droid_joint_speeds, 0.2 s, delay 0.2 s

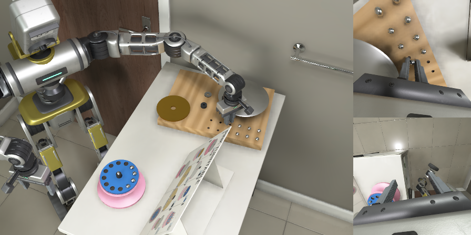R joints 128 42 -124 101 -65 78 96, 443 -210 173, 0 0 -100, -74 -68 0, 82. L joints 95 59 -105 48 99 -83 -15, 498 542 67, 0 0 -100, -6 -100 0, 14. Torso joints 404. Base. Camera 1226 -179 1307, -53 34 -77, 55 84 -1

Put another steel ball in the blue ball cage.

[-0.03, 0.00, -0.02, 0.02, -0.03, -0.04, 0.01, 0.25, 0.13, 0.08, -0.03, 0.96, -0.07, 0.01, 0.88, 0.91, 0.018, 0.000, 0.000, 0.00]
